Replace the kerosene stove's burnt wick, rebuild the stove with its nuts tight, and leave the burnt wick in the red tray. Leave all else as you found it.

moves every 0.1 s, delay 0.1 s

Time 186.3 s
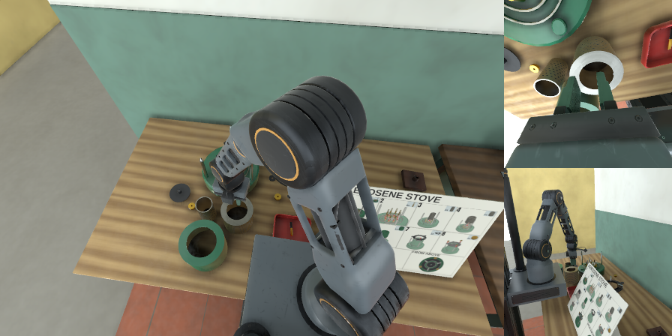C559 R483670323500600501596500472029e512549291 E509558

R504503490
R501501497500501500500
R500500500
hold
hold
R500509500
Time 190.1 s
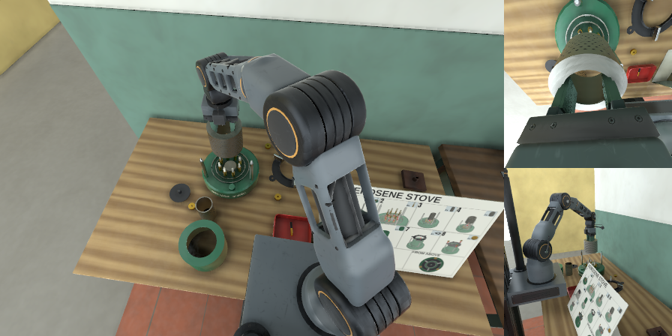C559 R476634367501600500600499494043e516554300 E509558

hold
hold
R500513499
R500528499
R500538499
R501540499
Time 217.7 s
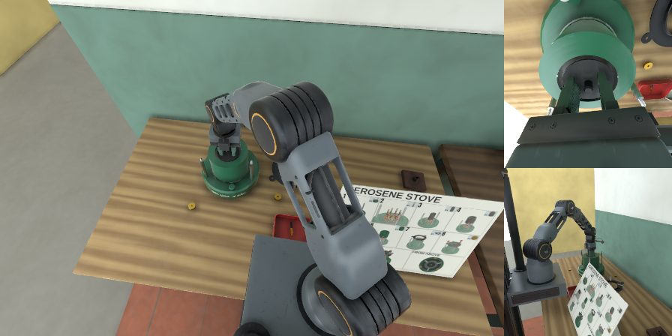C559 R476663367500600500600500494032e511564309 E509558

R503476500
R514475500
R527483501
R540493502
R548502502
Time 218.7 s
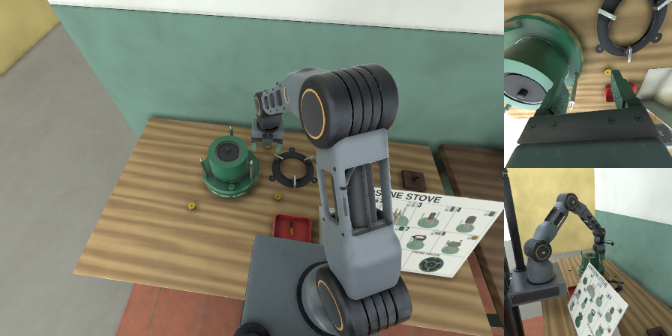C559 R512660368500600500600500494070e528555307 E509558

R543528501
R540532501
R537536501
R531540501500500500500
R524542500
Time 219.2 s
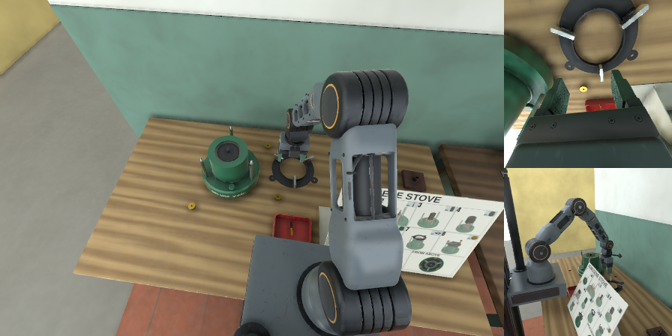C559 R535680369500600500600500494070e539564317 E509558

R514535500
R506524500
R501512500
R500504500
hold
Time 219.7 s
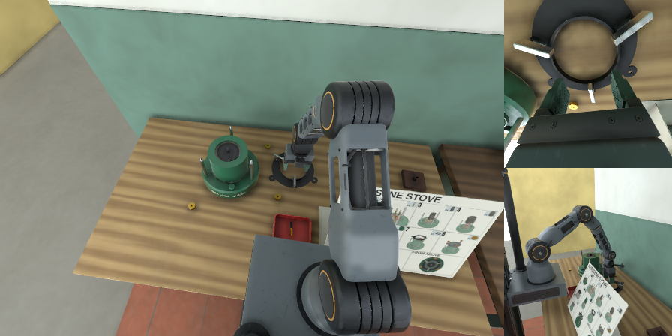C559 R539691369500600500600500494070e541571322 E509558

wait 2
R500508506
R500517512
R500522512
R500521510
R500517506
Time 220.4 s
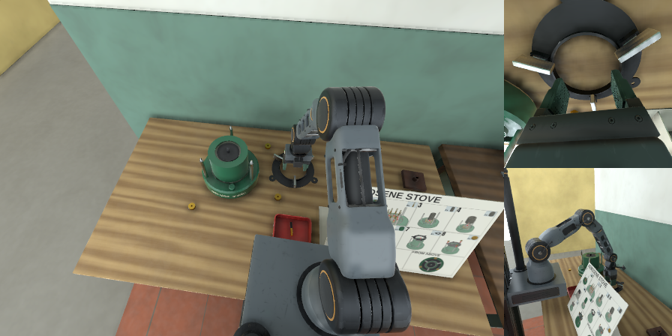C559 R539697373500600500600500494070e541578326 E509558

R500513502500500500524
R500508500
R500504500
hold
hold
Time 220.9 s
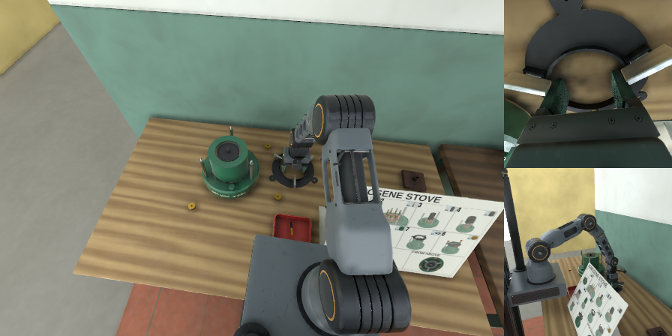C559 R539704375500600500600500494070e541584328 E509558

hold
hold
hold
hold
R500498500
R500485500
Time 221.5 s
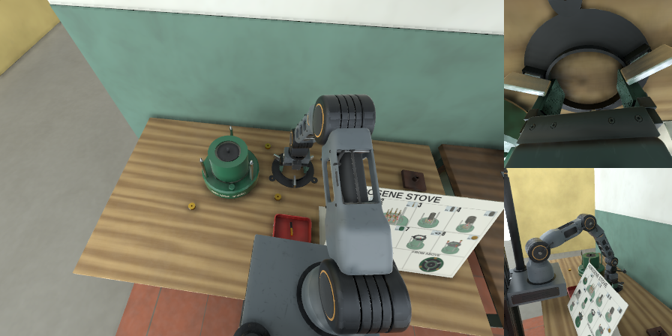C559 R539704375500600500600500494088e541584328 E509558

R499468500
R498455501
R497450500
R495448500
R493448500
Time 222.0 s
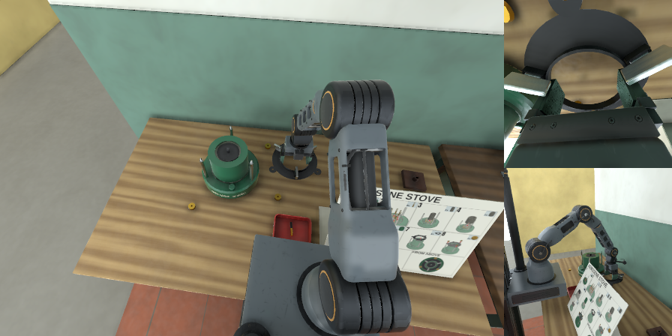C559 R538684374500600500600500494088e541571322 E509558

R488449499
R482451498
R474456498
R467462497
R459472496
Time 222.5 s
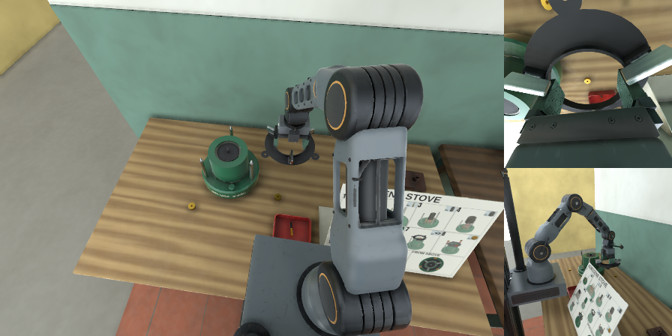C559 R528658373500600500600500494088e537556310 E509558

R453481495
R450490495
R449496495
R449500494
R449502494
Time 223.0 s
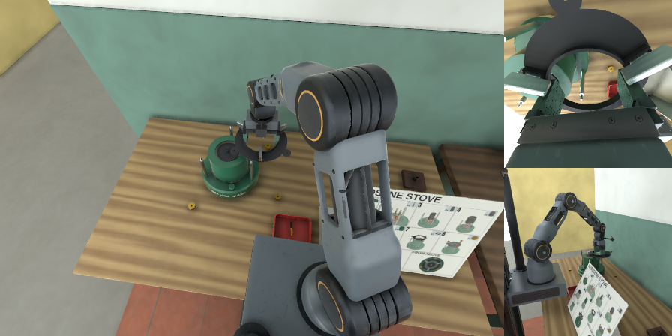C559 R499652370500600500600500494088e524555305 E509558

R450504494
R453504495
R463503496
R475501497
R488500498
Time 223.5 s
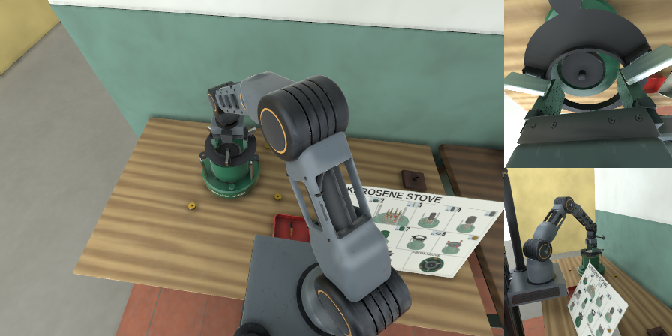C559 R478654367500600500600500494088e514559306 E509558

hold
hold
hold
hold
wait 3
R501505501
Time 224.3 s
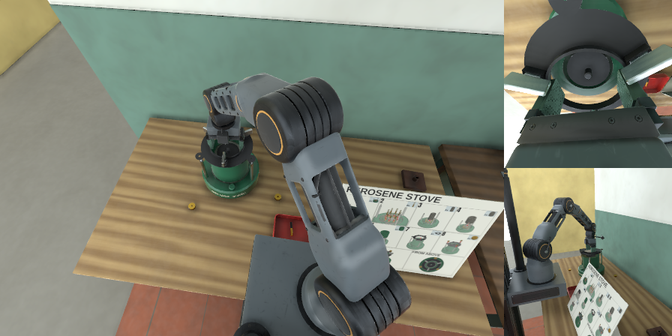C559 R476654367500600500600500494088e513560306 E509558

R501512501500501500500
R501513500
R500509500
R500507499
R500505500
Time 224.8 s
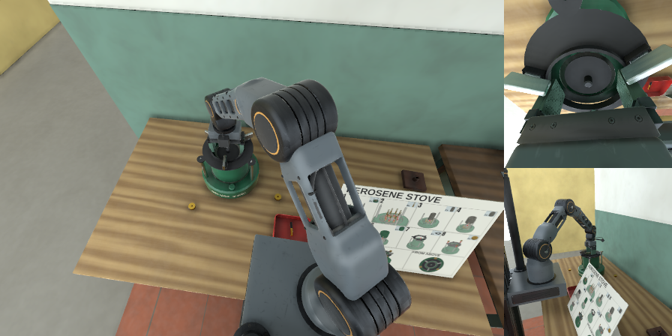C559 R476660367500600500600500493088e512563308 E509558

R500502500
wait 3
R501500500500500499490
R501500500500500499490
R501501500501500500490
R500501500501500500490
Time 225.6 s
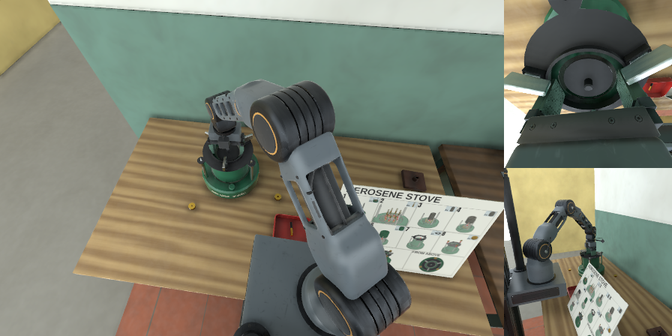C559 R476661367500600500600500493080e512563308 E509558

R500500499500500499492
hold
hold
hold
hold
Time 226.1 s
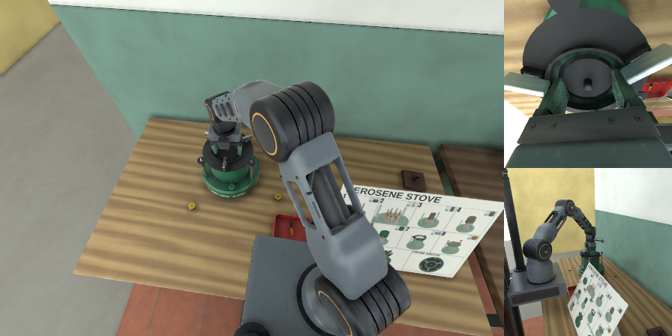C559 R476661367500600500600500493070e511563308 E509558

hold
R500484501
R500468501500500500470
R504460503500498501500
R509461508500496500500
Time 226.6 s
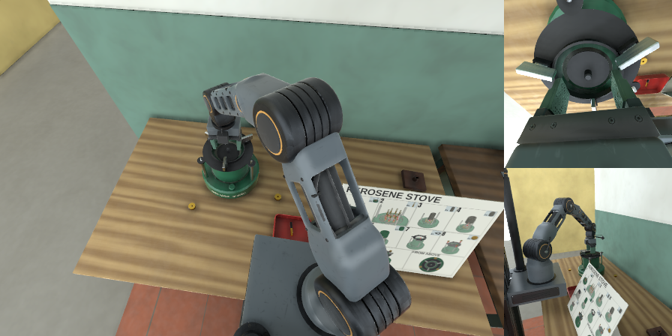C559 R476652368500600500600500494070e513561306 E509558

R519469518500493500500
R529481527499489500500
R536496533499486500500
R537509534500485500500
R535519532500485500500
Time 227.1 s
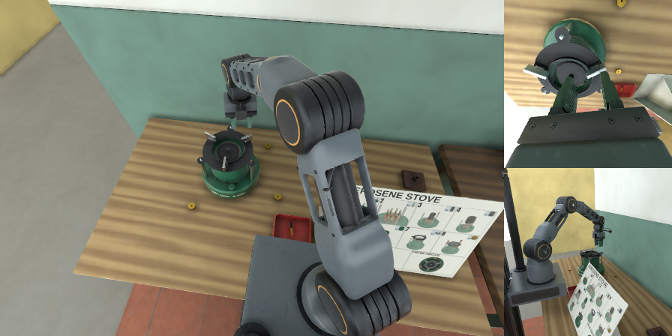C559 R490642381500600500599500513040e520559308 E509558

R533526529500485500500
R530533527500486500500
R527538524501486500500
R523543520501488500500
R519546517501491500500
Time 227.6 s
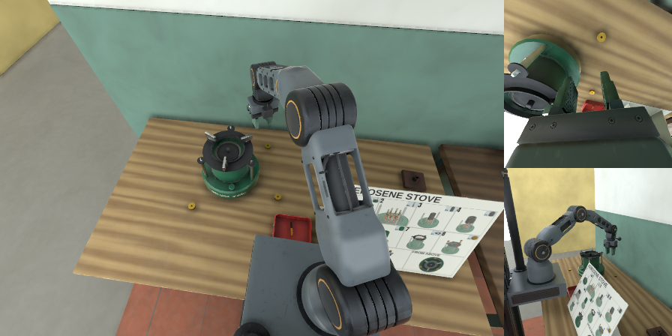C559 R508661397500600500591500541040e526576323 E509558

R514548513500495500500
R511550510
R508552507
R505550505
R502539502
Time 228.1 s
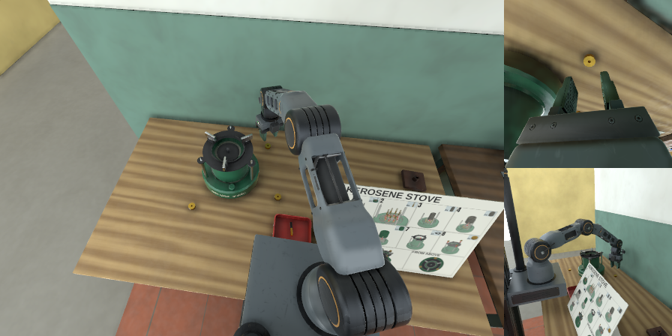C559 R514686402500600499589501546040e528593330 E509558

R500527500501500500500
R500513500
R500504500
hold
hold
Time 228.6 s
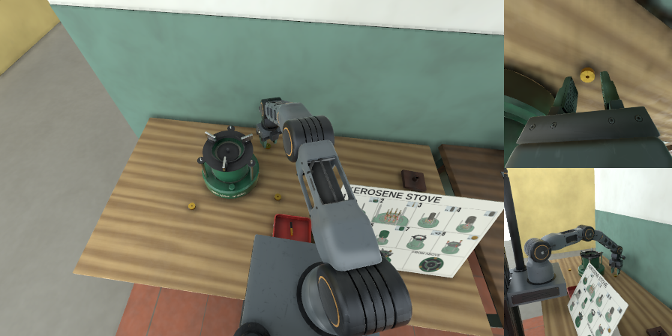C559 R514695402500600500589500546040e528602332 E509558

hold
R499509500
R499517499
R500519499
R500514500
R500507500
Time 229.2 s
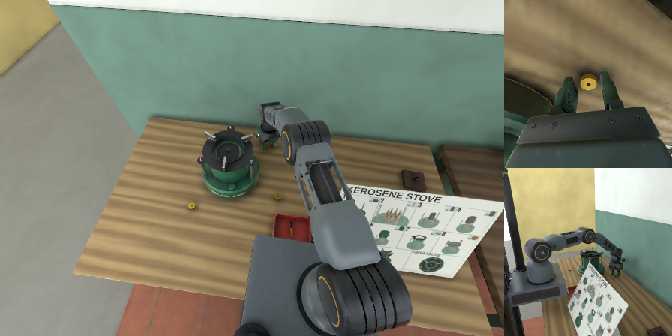C559 R514701402500600500589500546040e528607332 E509558

R500502500
hold
R500500500500500500460
hold
hold
hold
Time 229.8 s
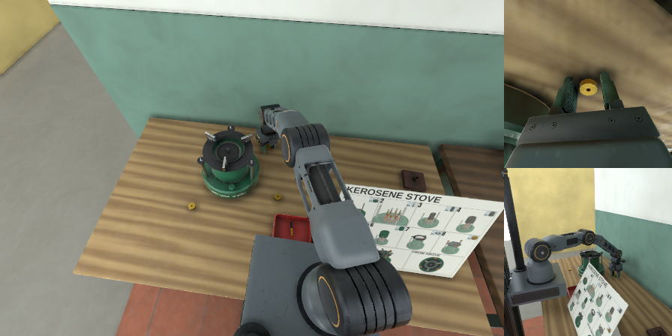C559 R514703402500600500589500546039e528609332 E509558

hold
hold
hold
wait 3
R500485500500497500500
R500470500500491500500
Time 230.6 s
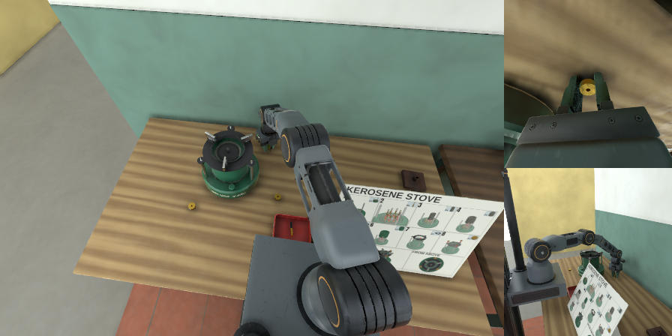C559 R514703402500600500589500546023e528609332 E509558

R498460500500477500500
R496458499500462500500
R494457499500455500500
R492459498499452500500
R489461497499451500500
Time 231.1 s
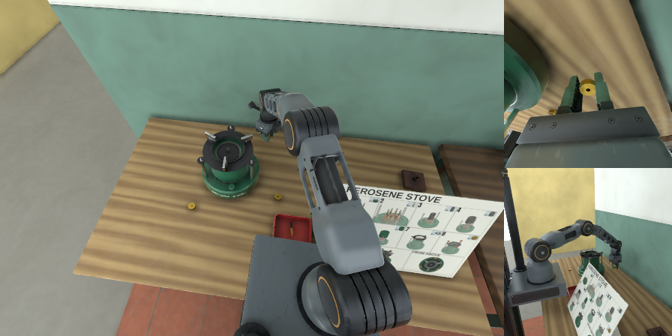C559 R512683402500600501554500584023e528592329 E509558

R486462496500452500500
R482464495500452500500
R479466494499452500500
R474470493499451500500
R470474492500451500500
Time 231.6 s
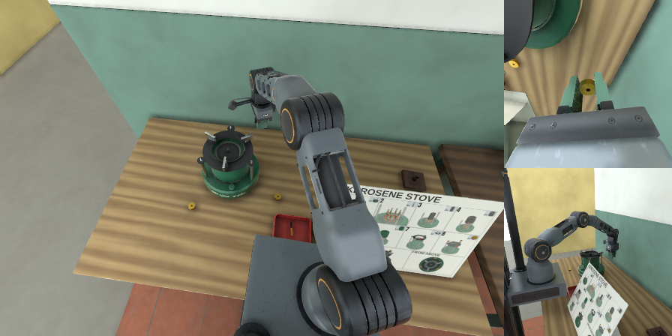C559 R502661399500600500457500590023e523579323 E509558

R466480491500452500500
R464485490499452500500
R464491490499453500500
R466496490500457501500
R474500492500468501500
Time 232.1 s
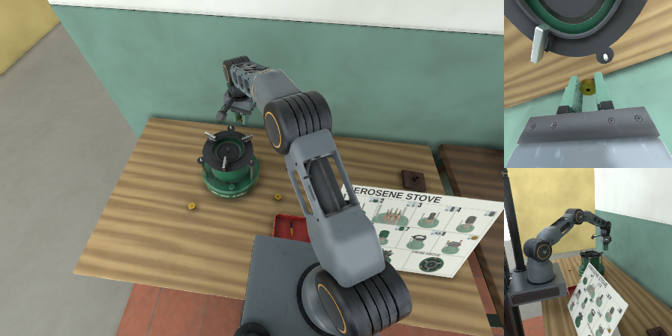C559 R485652394501600500404501529023e516577320 E509558

R484501496500480500500
R493501498500490500500
hold
hold
hold
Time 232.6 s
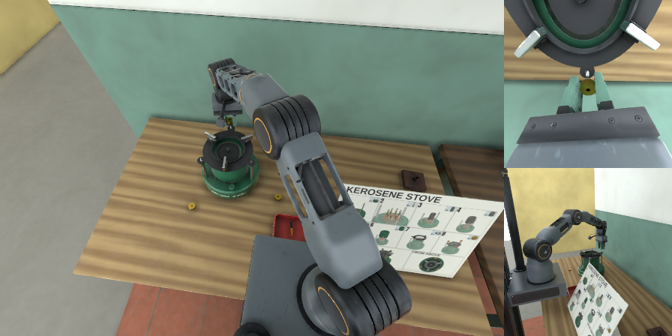C559 R477652392500600500400500494023e512578319 E509558

hold
R501509500
R501517499
R500517499
R500512500
R500506500
